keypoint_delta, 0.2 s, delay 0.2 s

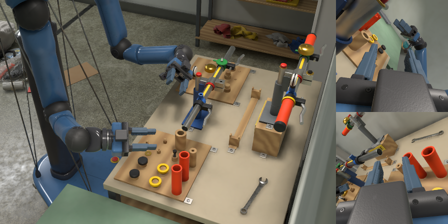R -59 916 973, 99 12 12, 5 48 -88, 38. L 19 936 1275, -15 -2 -99, -73 -68 12, 53. Base. Camera 1088, -1 64 77, 100 1 0

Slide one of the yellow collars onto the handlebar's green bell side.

R498501497501505497499503496 L474497397472576507496543511 B500500500
